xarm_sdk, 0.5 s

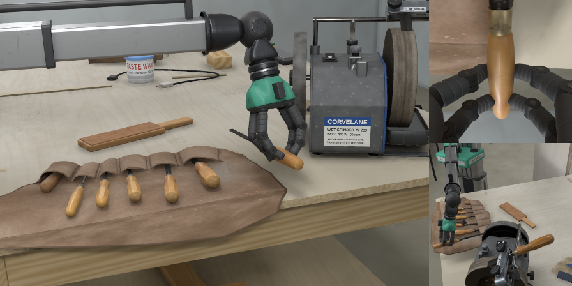R 901 608 85, 31 -17 -94, 61 79 6, 20, tips 19 -17 146, 18 19 146, -18 16 146, -18 -14 145. Camera 1333 -482 506, -45 83 -32, 89 46 -3
arm.set_servo_cartesian([901.2, 607.7, 84.8, 176.6, 20.2, 141.3])
arm.set_gripper_position(136)
arm.move_thumb(18.8, -17.2, 145.9)
arm.move_index(18.4, 19.1, 145.7)
arm.move_middle(-18.4, 15.6, 145.8)
arm.move_ring(-18.4, -14.4, 145.3)

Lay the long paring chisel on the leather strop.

arm.set_servo_cartesian([878.5, 621.6, 83.6, 176.2, 19.9, 146.6])
arm.set_gripper_position(35)
arm.move_thumb(18.7, -0.4, 139.0)
arm.move_index(18.4, -4.3, 135.8)
arm.move_middle(-18.4, -7.5, 134.9)
arm.move_ring(-18.4, 7.1, 135.8)
